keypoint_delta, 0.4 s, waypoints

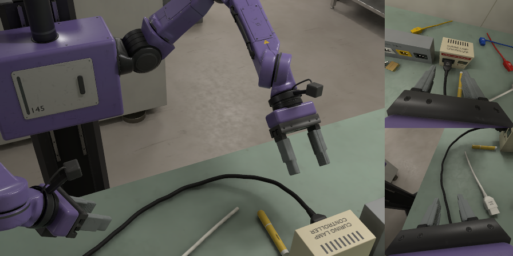R -186 651 547, 50 72 48, 70 0 -72, 42. L 239 609 647, 30 64 -71, -92 -1 -39, 62. Camera 777, 0 62 78, 100 0 0

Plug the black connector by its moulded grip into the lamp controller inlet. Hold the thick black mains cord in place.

done
